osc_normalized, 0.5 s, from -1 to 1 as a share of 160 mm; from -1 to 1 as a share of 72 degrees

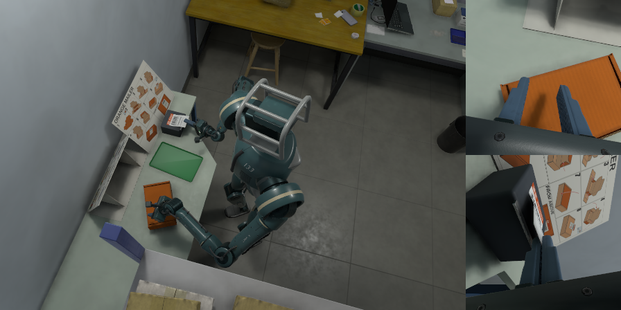R 237 -481 95, 61 -77 -16, 14 -10 99, 0. L 537 -33 135, 51 -33 -79, -58 -81 -3, 36. Base. Camera 408 484 1671, -20 -39 -90, -94 34 5

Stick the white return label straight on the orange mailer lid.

[-0.140, 0.275, 0.296, -0.003, -0.003, 0.021, 1.00, 0.000, 0.000, 0.000, 0.000, 0.000, 0.000, 0.34, 0.000, 0.000, 0.000]
